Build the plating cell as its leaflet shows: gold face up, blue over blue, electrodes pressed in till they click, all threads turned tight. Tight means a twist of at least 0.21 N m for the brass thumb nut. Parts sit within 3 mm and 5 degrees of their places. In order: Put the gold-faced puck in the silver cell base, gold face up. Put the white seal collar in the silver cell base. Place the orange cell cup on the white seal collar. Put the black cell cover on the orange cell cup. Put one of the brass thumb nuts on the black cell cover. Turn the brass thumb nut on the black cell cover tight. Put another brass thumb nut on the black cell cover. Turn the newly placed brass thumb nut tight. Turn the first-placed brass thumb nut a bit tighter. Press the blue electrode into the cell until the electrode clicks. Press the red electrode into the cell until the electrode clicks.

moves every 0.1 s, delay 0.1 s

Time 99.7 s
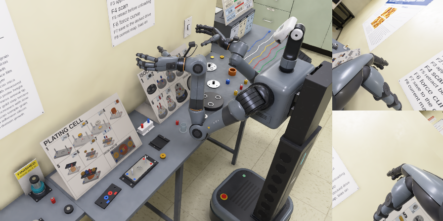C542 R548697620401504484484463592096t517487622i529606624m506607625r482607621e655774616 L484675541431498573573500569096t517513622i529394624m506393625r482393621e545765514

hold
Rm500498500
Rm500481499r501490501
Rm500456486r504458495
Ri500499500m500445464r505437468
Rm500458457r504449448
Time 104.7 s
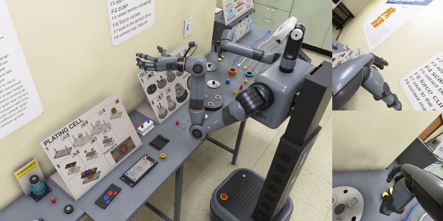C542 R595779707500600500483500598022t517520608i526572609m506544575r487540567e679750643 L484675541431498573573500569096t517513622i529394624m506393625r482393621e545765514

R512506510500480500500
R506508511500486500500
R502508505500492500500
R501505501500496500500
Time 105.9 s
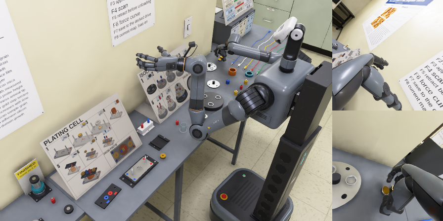C542 R598791710500600500460500592022t517520608i526572609m506544575r487540567e685750641 L484675541431498573573500569096t517513622i529394624m506393625r482393621e545765514

R500508500
R500503499
hold
hold
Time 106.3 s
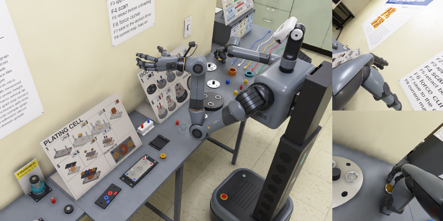C542 R598793710500600501460499592022t517520607i526572609m506544575r487540567e685751641 L484675541431498573573500569096t517513622i529394624m506393625r482393621e545765514

hold
R500499501t500505500i500495500
R500498501
Ri500495500
Rt500502500i500495500
Ri500495500
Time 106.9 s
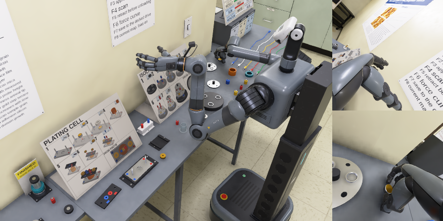C542 R598793711500600500460500592014t517525608i526567609m506544575r487540567e685751641 L484675541431498573573500569096t517513622i529394624m506393625r482393621e545765514

Rt500502500i500495500
Rt500503500i500495500
Rt500499500i500499500
Rt500501499i500498499m500500499r500500499
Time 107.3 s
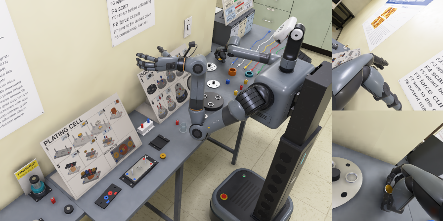C542 R598793711500600501460500592011t517526608i525562609m506544575r487540567e685751641 L484675541431498573573500569096t517513622i529394624m506393625r482393621e545765514

Rt501504498i500496497m500500497r500500497
R501499500t501506498
R500494500t500506498i499494497m500500497r500500497
R499488499m500500497r500500497
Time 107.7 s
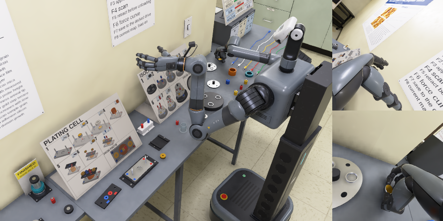C542 R598792711500600501460500592010t518527607i525563609m506544573r487540564e685751641 L484675541431498573573500569096t517513622i529394624m506393625r482393621e545765514

R497479493500499500500m500500497r500500497
R493472485500498500500t501503499m500500497r500500497
R487472473500497500500t501501500i499495498m500500497r500500497
R482478462499497500500t501502500m500500497
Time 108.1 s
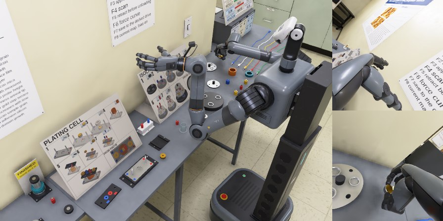C542 R596783706500600501458499591009t517528607i525563609m506544569r487540561e686749642 L484675541431498573573500569096t517513622i529394624m506393625r482393621e545765514

R481483456499497500500t501503499i499494498m500500497r500501498
R481486455500496500500i499494497m500500497r500501498e496502500
R482489454500496500500t501504498i499493497m500501498
R482490453499496500500t501505498i499493496m500501498r500501498
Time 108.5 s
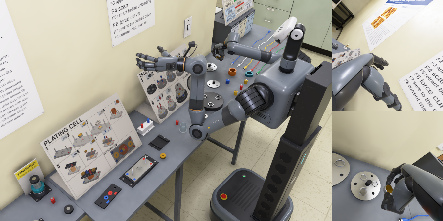C542 R587775687500600501453499588009t517528608i525563610m506544565r487541558e684751641 L484675541431498573573500569096t517513622i529394624m506393625r482393621e545765514

R483491452499496500500
R484493451500496499500r500501499
R485494451500496499500
R486494452499496500500
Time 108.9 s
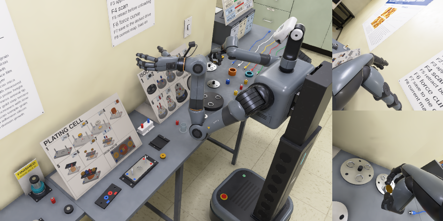C542 R580772665500600501448499586010t517528608i525563609m506545564r486542556e678754640 L484675541431498573573500569096t517513622i529394624m506393625r482393621e544765514

R488495451499496500500
R489496450500497500500e483505497
R489497450500497500500
R491498451499496500500
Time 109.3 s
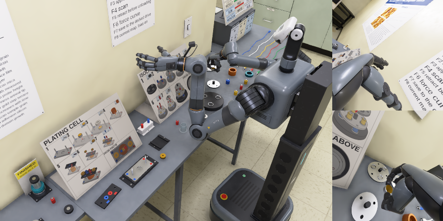C542 R575770644499600501444499583010t517528608i525563609m506545564r486542556e671757638 L484675541431498573573500569096t517513622i529394624m506393625r482393621e545765514

R493499455499496500500
R495499462500497499500
R496499473500498499500
R498500483
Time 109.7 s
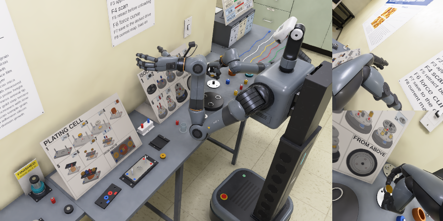C542 R572769625500600501440499580010t517528608i525563609m506545564r486542556e663760635 L484675541431498573573500569096t517513622i529394624m506393625r482393621e545765514

R500501492499499500500t501504499
Rt501502499i499495497
Rt501501500i499496498m500500502r500500502
hold
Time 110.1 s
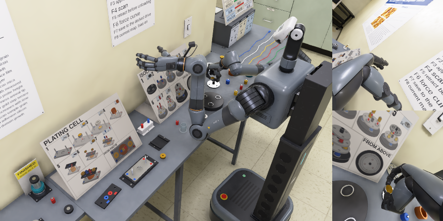C542 R572769622500600500439500579010t517528608i525563609m506545564r486542556e663760635 L484675541431498573573500569096t517513622i529394624m506393625r482393621e545765514

R500499500t501501499m500499503r500499503
R500496500e500495502 L500496500e500496500
R500489500e500488502 L500489500e500490500
R500483500e500482501 L501483500e500483500
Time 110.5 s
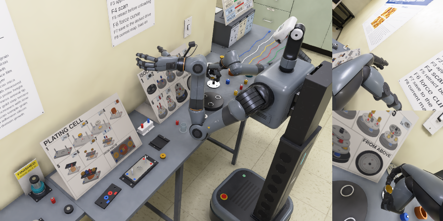C542 R572768622500600500439500579010t518527608i525563609m506544567r487542559e662758635 L484674541431498573573500569096t517513622i529394624m506393625r482393621e544763514

R500477500e499480500 L501477499e498478501
R500473500e497478500 L501473499e495474503
R500475500t500502499e498478501 L500476500e497476502
R500479500e500480500 L500480500e500480500
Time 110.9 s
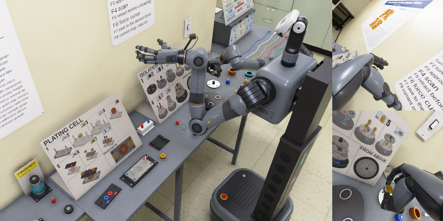C542 R572758622500600500439500579010t518527608i525563609m506544567r487542560e662748636 L484663540431498573573500569096t517513622i529394624m506393625r482393621e543753515

R500481500e500480500 L500481500e501481499
R500479500i500495497r500500499e500480500 L500479500e500479500
R500480500m500500499e500480500 L500480500e500480500
R500481500e500480500 L500480500e500481500
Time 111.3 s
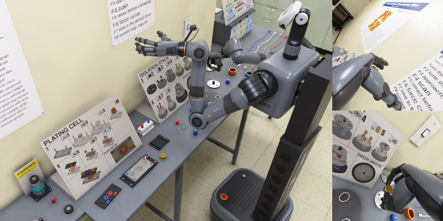C542 R572748622500600500439500579009t517527608i525563609m506544567r487542559e662739635 L484654541431498573573500569096t517513622i529394624m506393625r482393621e543744515

R501480500e500480500 L500480500e500480500
R501480500e500480500 L500480500e500480500
R500482500e501481500 L501482500e502482499
R500487500e503482499 L501487500e506487496
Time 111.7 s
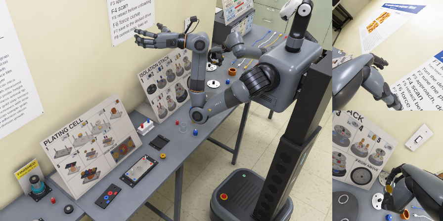C542 R572740622500600500439500579009t517527608i525563609m506544566r487542559e662731636 L484645541431498573573500569096t517513622i529394624m506393625r482393621e543735515

Re503490499 Le506494497
hold
hold
L499499500
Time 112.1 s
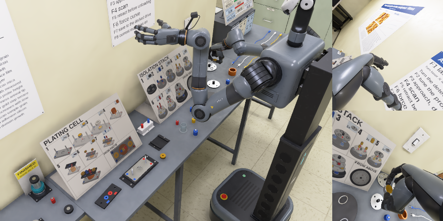C542 R572738622500600500439500579009t517527608i525563609m506544566r487542559e663728635 L484643541431498573573500569096t517513622i529394624m506393625r482393621e545734514

hold
hold
B500500503
B500500509
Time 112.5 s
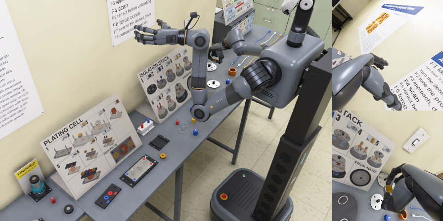C542 R572738622500600500439500579009t517527608i525563609m506544566r487542559e662728635 L484643540431498573573500569096t517513622i529394624m506393625r482393621e545734514

B500500517
B500500525
R499499498 L500500498 B500500532
B500500538
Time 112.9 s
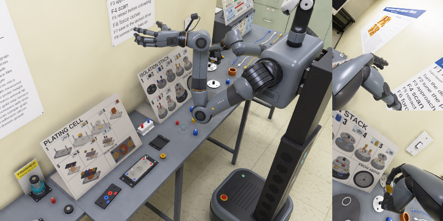C542 R565738617500600500434500575009t517527608i525563609m506544566r487542559e655728636 L483643529426498568568500574096t517513622i529394624m506393625r482393621e546734507

B500500544
L500500499 B500500549
B500500555
B500500560
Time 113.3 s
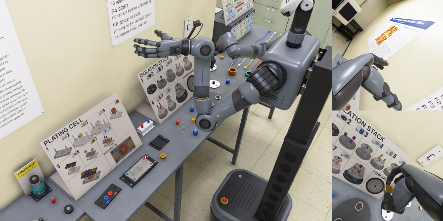C542 R555738606500600500425500566009t517527608i525563609m506544566r487542559e639728636 L485643509418498558558500582096t517513622i529394624m506393625r482393621e550734493

B500500565
B500500569
R500500499 L501499499 B500500573
L501499499 B500500576
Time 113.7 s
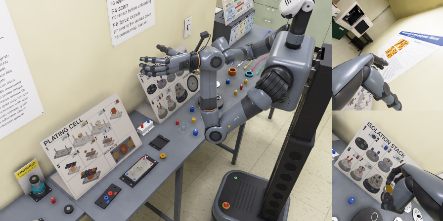C542 R541738586500600500413500549009t517527608i525563609m506544566r487542559e616728633 L492643476408498540540500592096t517513622i529394624m506393625r482393621e560734474

B500500579
B500500581
R500499500 B500500583
B500500584
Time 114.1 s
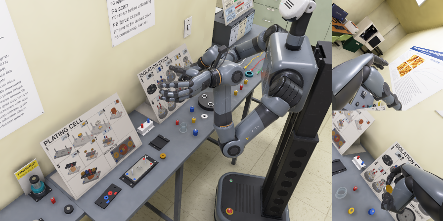C542 R530738559500600500404500527009t517527608i525563609m506544566r487542559e591728622 L509643441401498517517500599096t517513622i529394624m506393625r482393621e575734454

B500500585
B500500584
L501500500 B500500583
B500500581
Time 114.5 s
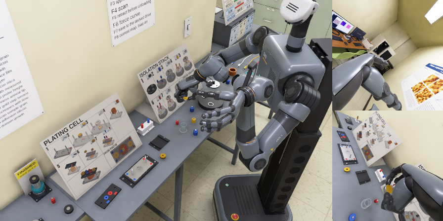C542 R526738529500600500400500502009t517527608i525563609m506544566r487542559e569728606 L535643409400498492492500600096t517513622i529394624m506393625r482393621e596734439

B500500579
B500500576
B500500572
B500500568
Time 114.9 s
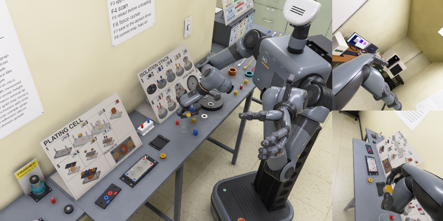C542 R529738501500600500402500478009t517527608i525563609m506544566r487542559e553728586 L567643386405498468468500595096t517513622i529394623m506393625r482393621e618734430

B500500564
B500500559
B500500553
L499499501 B500500547
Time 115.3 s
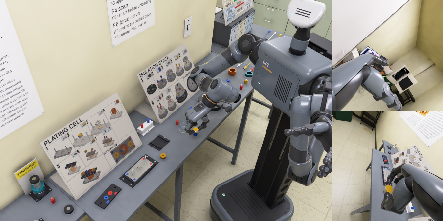C542 R537738477500600500409500458009t517527608i525563609m506544566r487542559e544728568 L598643373414498449449500586096t517513622i529394623m506393625r482393621e636734427

B500500542
B500500535
R500500501 B500500528
B500500521
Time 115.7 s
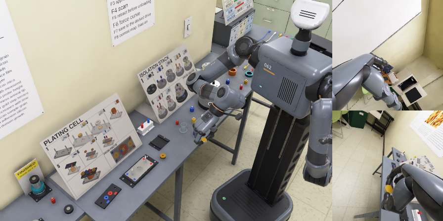C542 R543738466500600500414500449009t517527608i525563609m506544566r487542559e541728557 L614643369420498441441500580096t517513622i529394623m506393625r482393621e648734427

L499500501 B500500515
R499500502 L498500501 B500500508
B503500502
B514500499
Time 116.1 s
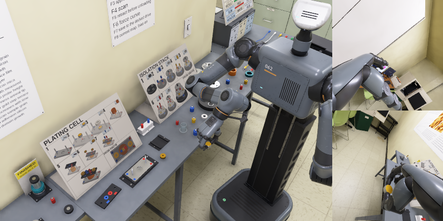C542 R545738463500600500416500446009t517527608i525563609m506544566r487542559e539728554 L620643368422498437437500578096t517513622i529394623m506393625r482393621e650734426

R499500499 B528500499
B541500500
B550500500
B556500500
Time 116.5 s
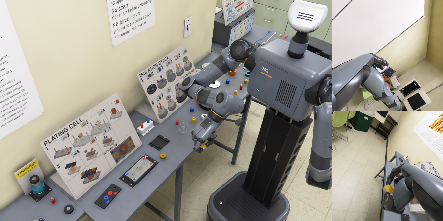C542 R535737454500600500416500446009t517527608i525563609m506544566r487541559e527728543 L610643360422498437437500578096t517513622i529394623m506393625r482393621e638734416

B558500500
B555500500
B549500500
B539500500
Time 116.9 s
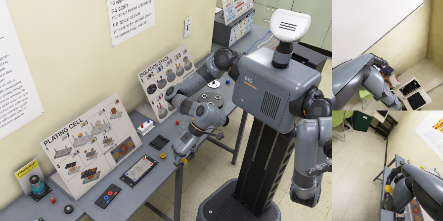C542 R516738437500600500416500446009t517527608i525563609m506544566r487542559e509728527 L590643343422498437437500578096t517513622i529394623m506393625r482393621e619734400

B526500500
B511500500
B502500494
B499500483
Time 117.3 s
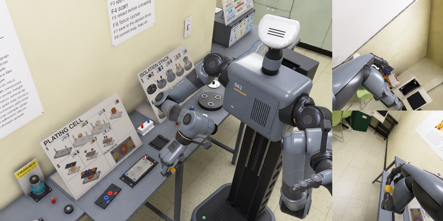C542 R508738431501600500416501446009t517527608i525563609m506544566r487542559e504728523 L582644336422499437437500578096t517513622i529394623m506393625r482393621e614734395

B499500469
R497501500 L495501499 B499500456
B500500445
R498500502 B500500437
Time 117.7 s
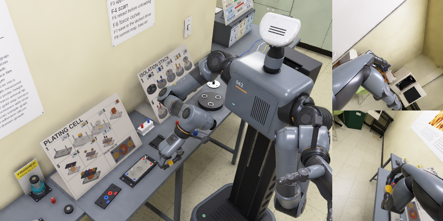C542 R503738442500600500411500455009t517527608i525563609m506544566r487542559e508728536 L567643340416498446446500584096t517513622i529394623m506393625r482393621e602734396

B500500431
L502498503 B500500427
B500500425
B500500425
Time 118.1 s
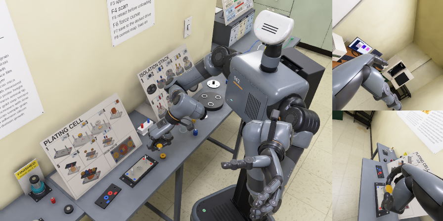C542 R494738466500600500403500475009t517527608i525563609m506544566r487541559e519728557 L535643353406498465465500594096t517513622i529394623m506393625r482393621e580734400

B500500428
B500500433
B500500441
B500500450
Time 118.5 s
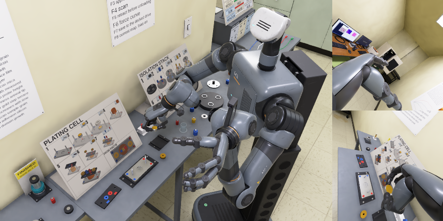C542 R490738492500600500400500496009t517527608i525563609m506544566r487542559e533728575 L505643373401498486486500599096t517513622i529394623m506393625r482393621e560734408

B500500462
R500500498 L501500498 B500500474
B500500488
R500499498 L502500497
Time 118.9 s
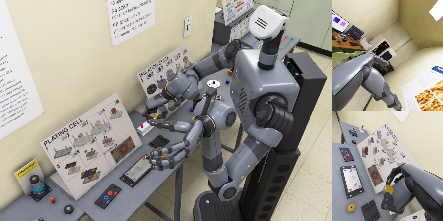C542 R490738504500600500400500506009t517527608i525563609m506544566r487542559e540728581 L493643384400498496496500600096t517513622i529394623m506393625r482393621e553733412

hold
hold
L500500501
hold
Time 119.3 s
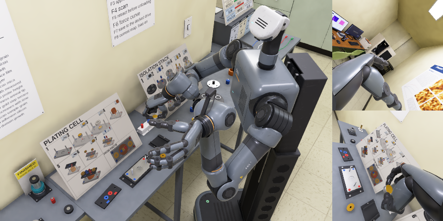C542 R490738504500600500400500506009t517527608i525563609m506544566r487541559e540728580 L493643383400498496496500600096t517513622i529394623m506393625r482393621e553733412

hold
hold
R500500499
R498504498
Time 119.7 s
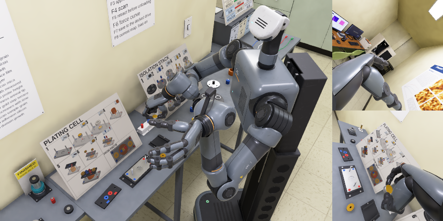C542 R490738504500600500400500506009t517527608i525563609m506544566r487541559e540728580 L493643384400498496496500600096t517513622i529394623m506393625r482393621e553734412

R495510495500499500500
R490519489500496500500
R485525481500494500500
R481527472500491500500t501502499i499494497
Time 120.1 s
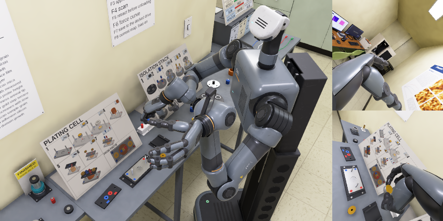C542 R486745499500600500400500501009t517527608i525563609m506544566r487541559e539729578 L493643384400498496496500600096t517513622i529394623m506393625r482393621e553734412

R479527465500489500500t501503499m500501499r500501499
R479524461499486501500t501504499i499493497m500501498
R480521461499485501500i499493496r500501498
R483527469499488501500t501505498i499492496
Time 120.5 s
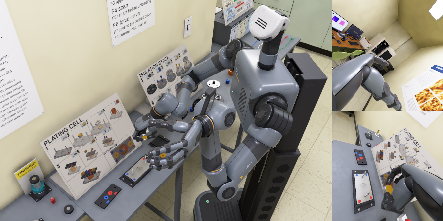C542 R477756483501600501402501482010t517527608i525562609m506545564r486543558e534728569 L493643384400498496496500600096t517513622i529394623m506393625r482393621e553733412

R487536477499492501500e497501487
R490542480499497500500e500504485
R492544481499501500500e502508481
R495542488e505509485
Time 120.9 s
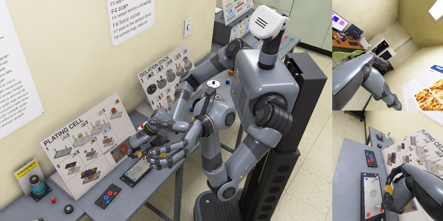C542 R472774473501600500403501476010t518527608i525562609m506545564r486543557e533730562 L493643384400498496496500600096t517513622i529394623m506393625r482393621e553734412

R498538495e507508493
R500528500
R501517501
R501508500t501504499i499493497m500500499
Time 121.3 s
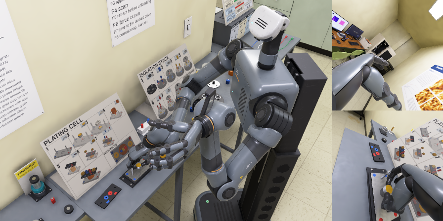C542 R471787472500600500403500477010t518527608i525562609m506545564r486543557e536732559 L493643384400498496496500600096t517513622i529394623m506393625r482393621e553734412

Rt501502499i500495497
Rt501501500i500496498m500500501r500500501
Rm500499503r500499502
R500500501r500499503
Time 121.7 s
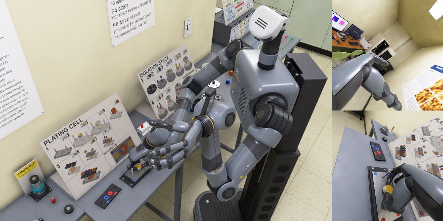C542 R471787472500600500403500476010t518527608i525563609m506545565r487542557e536733559 L493643384400498496496500600096t517513622i529394623m506393625r482393621e553734412

R500501502t500502499m500500502
R500503502
R499505501
R500507500
